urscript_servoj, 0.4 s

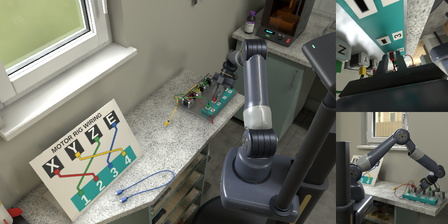R joints 75 58 67 24 88 31, 265 -401 58, 26 59 -77, -91 40 0, 25. Torso joints 531. Base. Camera 223 851 1180, 16 -69 -71, -97 -23 0
servoj([1.3005, 1.0069, 1.1677, 0.4186, 1.5433, 0.5491])
rq_move(197)
set_torso([0.531])
set_base([0.000, 0.000, 0.0000])

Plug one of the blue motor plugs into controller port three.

servoj([1.3011, 0.9969, 1.1648, 0.4136, 1.5480, 0.5539])
rq_move(190)
